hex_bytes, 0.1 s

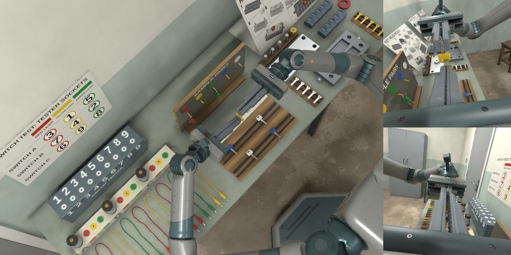R 46 1460 594, -70 0 -71, -71 0 70, 6. L 29 1513 575, 67 31 67, 71 0 -71, 1. Base. Camera 1813, -8 94 34, 100 8 0

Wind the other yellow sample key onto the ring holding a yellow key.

800800800800800800FFF7F07FD81E7F196C802FFC800800800
